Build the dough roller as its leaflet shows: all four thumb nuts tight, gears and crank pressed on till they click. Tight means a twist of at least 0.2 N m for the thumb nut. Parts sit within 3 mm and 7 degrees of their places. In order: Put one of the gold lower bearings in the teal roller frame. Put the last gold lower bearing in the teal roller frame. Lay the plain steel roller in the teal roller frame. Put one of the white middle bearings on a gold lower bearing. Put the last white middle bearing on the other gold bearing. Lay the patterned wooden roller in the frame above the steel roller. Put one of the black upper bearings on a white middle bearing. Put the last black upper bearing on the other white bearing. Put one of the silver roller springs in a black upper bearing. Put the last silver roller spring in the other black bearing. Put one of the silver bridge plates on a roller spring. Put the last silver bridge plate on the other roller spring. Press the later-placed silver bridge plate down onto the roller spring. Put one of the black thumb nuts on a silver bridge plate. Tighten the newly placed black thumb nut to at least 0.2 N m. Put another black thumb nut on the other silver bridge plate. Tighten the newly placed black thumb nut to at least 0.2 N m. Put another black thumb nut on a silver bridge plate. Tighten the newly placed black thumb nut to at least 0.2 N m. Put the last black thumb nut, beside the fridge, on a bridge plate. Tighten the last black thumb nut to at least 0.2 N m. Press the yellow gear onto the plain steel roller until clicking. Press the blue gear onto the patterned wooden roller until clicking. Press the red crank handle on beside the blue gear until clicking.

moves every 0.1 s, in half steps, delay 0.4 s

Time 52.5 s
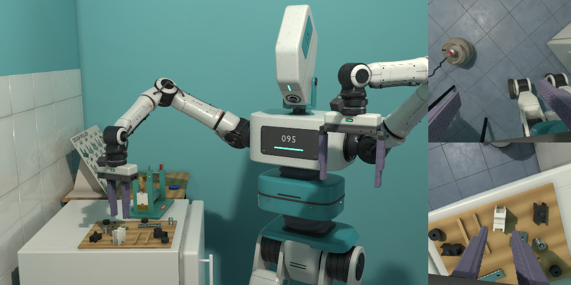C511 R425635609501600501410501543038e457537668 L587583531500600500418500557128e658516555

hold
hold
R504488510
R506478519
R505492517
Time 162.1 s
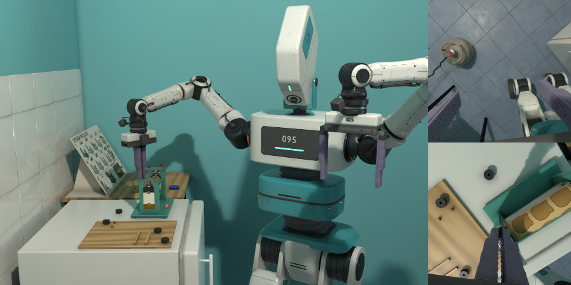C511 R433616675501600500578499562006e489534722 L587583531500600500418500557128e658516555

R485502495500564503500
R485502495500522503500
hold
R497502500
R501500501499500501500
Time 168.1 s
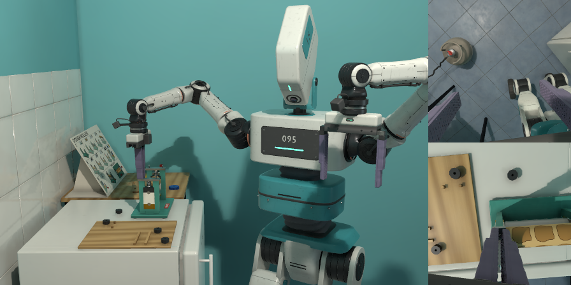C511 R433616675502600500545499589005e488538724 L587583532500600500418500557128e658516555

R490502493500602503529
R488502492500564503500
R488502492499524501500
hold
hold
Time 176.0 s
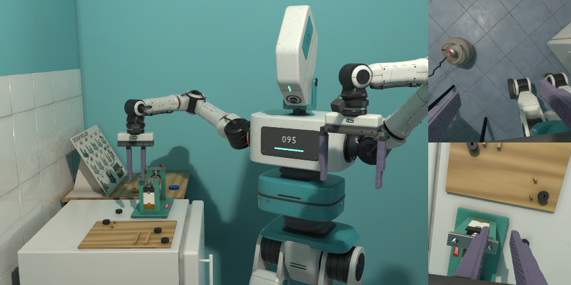C511 R430616670499600499400498493034e483550726 L587583531500600500417500556128e658516555

R486502499501500504500 L499500501
hold
hold
hold
R483502499500522503500e497504500
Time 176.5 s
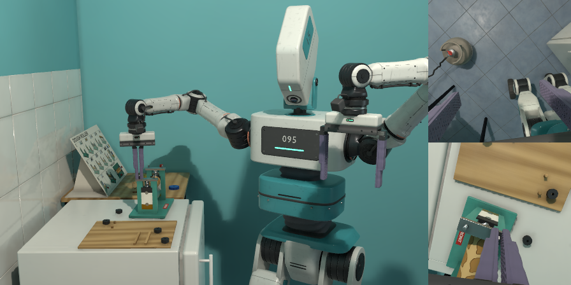C511 R432616674501600501401501487005e484550726 L587583531500600500418500557128e658516555

R483502499498540504500e499500499
R483502499498548504500e501494499 L494500500
R483502499498548504500e500494497
R483502499500548503500e499496499
R483502499498546504500
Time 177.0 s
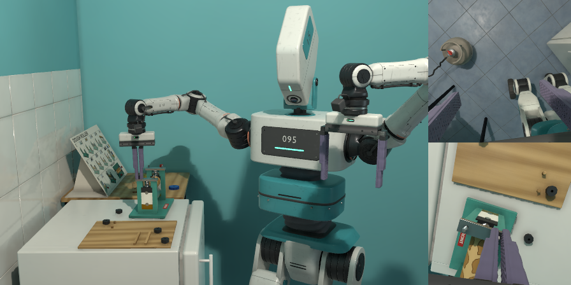C511 R432616674501600501400501501005e484550726 L588583531500600500418500557128e659516555

R484502501498536504500 L497500500
R484502501500524503500
R484502501500518503500
R484502501498518504500
R484502501498520504500
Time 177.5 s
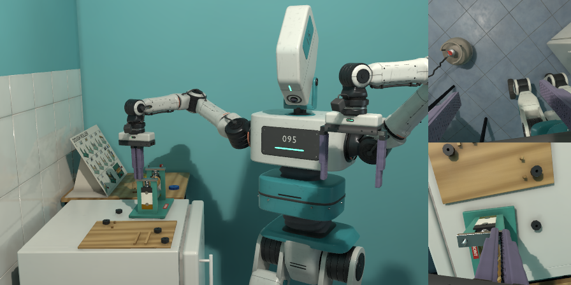C511 R431616674501600501408501540005e484549726 L587583531500600500418500557128e658516555

R484502501500518503500
R484502501500518503500
R484502501498518504500
R484502501500518506500
R486502502501516504500
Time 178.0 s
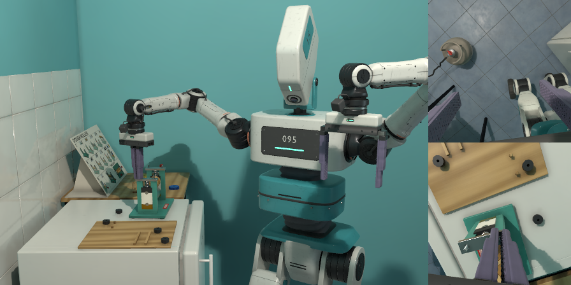C511 R431616674502600501415501553005e484548725 L587583531500600500418500557128e658516555

R486502502500516503500
R486502502498520504500
R486502502498532504500
R486502502500542503500
R486502502500546503500
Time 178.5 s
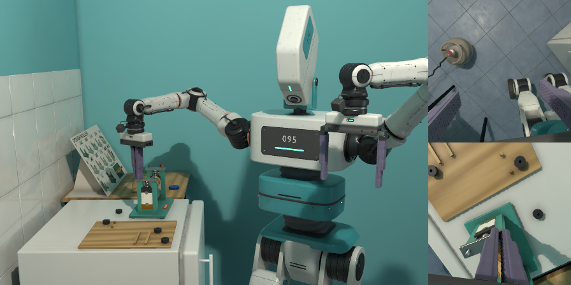C511 R431616674502600501424501565005e484547725 L587583531500600500418500557128e658516555

R487502504500548503500
R487502504498548504500e504498502
R487502504498548504500
R490502504499548501500
R490502504499546501500
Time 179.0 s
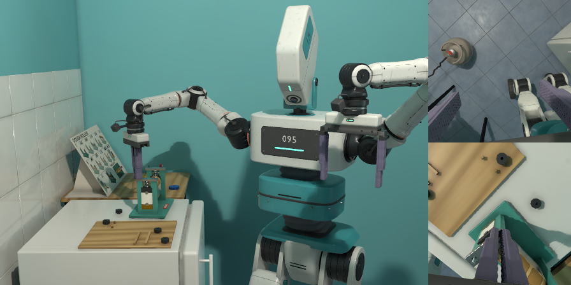C511 R431616674501600500451500587006e485545725 L587583531500600500418500557128e658516555

R491502503500528503500
hold
R490502501499504501500
hold
hold
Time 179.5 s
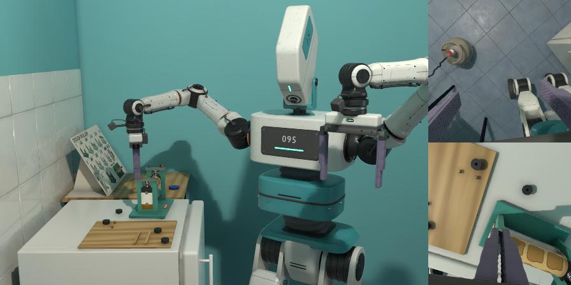C511 R430616675501600500486500599005e485543725 L587583531500600500418500557128e658516555

R491502503498522504500
R491502503498542504500
R493502504499548501500
R493502504499548501500
R493502504499548501500
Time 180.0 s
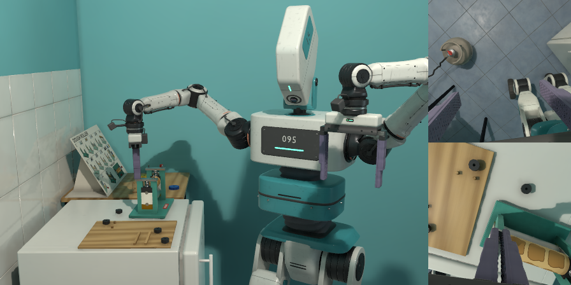C511 R430616675501600499493501600005e486543725 L587583531500600500418500557128e658516555

R494502503499548501500
R494502503499548501500
R496502501497548503500
R496502501497548503500e508492500
R496502501499546501500
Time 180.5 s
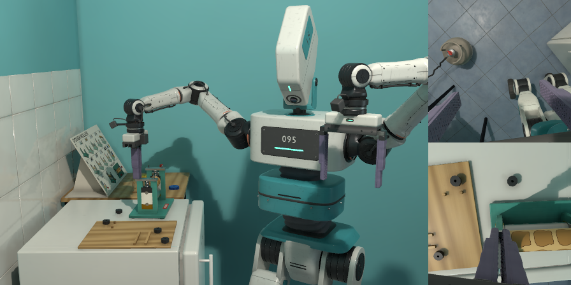C511 R430616676500600499536501593005e487539723 L587583531500600500418500557128e658516555

R497502500499534501500
R496502498497524503500
R496502498497518503500
R496502498499516501500
R494502497499518501500
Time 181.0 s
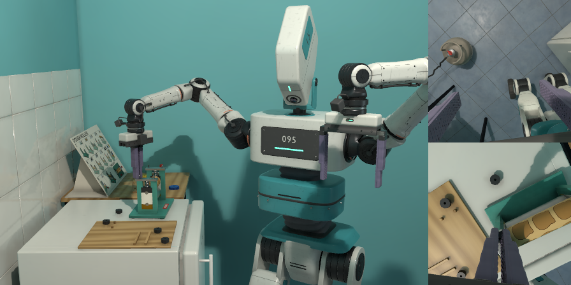C511 R430616676500600499569501573005e489537723 L587583531500600500418500557128e658516555

R494502497497520503500
R496502498497530503500
R497502497497540503500
R497502497497534503500
R496502496497524503500
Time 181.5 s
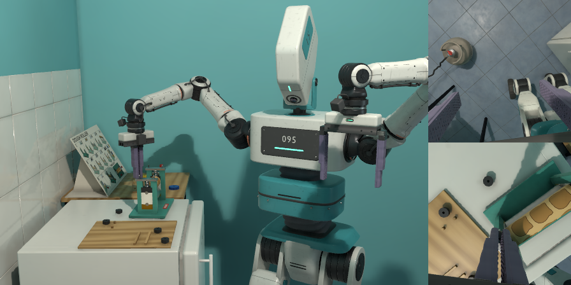C511 R430616677500600499579501561005e489535722 L587583531500600500418500557128e658516555

R496502496499520501500
R495502494497518503500
R495502494497516503500
R499500499500496500500
hold
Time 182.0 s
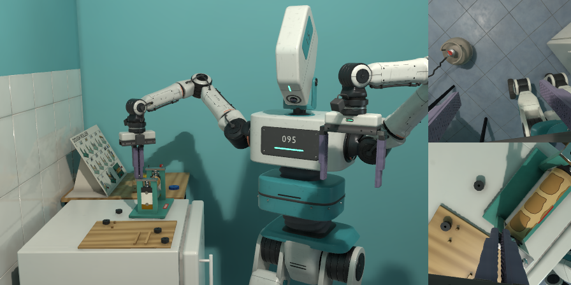C511 R431616677500600499592501539005e490532721 L587583531500600500418500557128e658516555

hold
hold
hold
R500500500500516500500
R500500500500532500500
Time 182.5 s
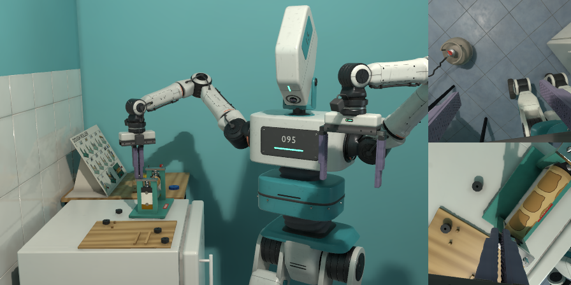C511 R431616677500600499592500538005e490532721 L587583531500600500418500557128e658516555

R500500500500534500500
R500500500499528501500
R500500500499516501500
hold
hold
R499500499501500501529
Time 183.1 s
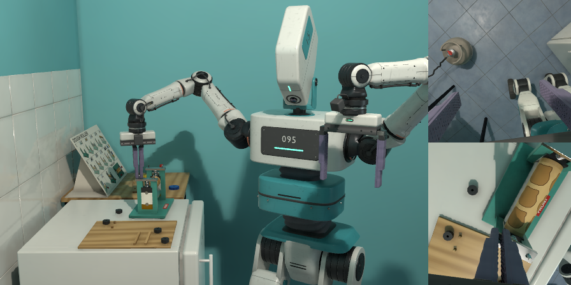C511 R431616677500600499598500519005e491530719 L587583531500600500418500557128e658516555

hold
hold
hold
hold
hold
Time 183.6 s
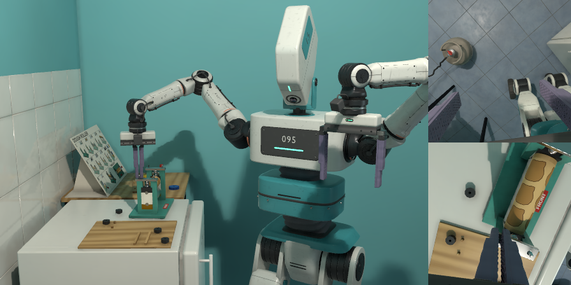C511 R432616677500600499599500515005e491529719 L587583531500600500418500557128e658516555

hold
hold
hold
hold
R500502503
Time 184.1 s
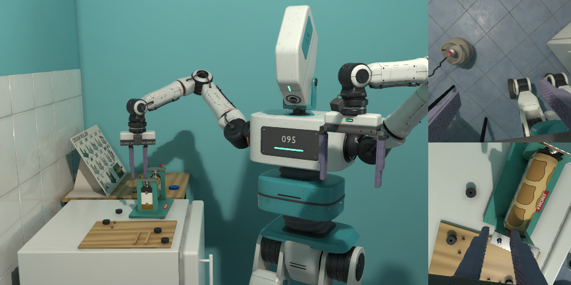C511 R431616677499600499599501514034e491529719 L587583531500600500418500557128e658516555

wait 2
R500472500500498500500
R497446497500490500500
R482446484500460500500
R469462472500428500508e459530497
R462488465501414499500
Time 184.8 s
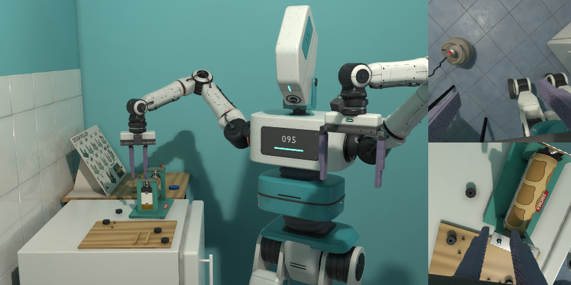C511 R431614677499600499599501515034e492529719 L587583531500600500418500557128e658516555

R460508463500410500500
R459516462500410500500
R459518462501410501500
R460520463501408501500
R460522463500408503500
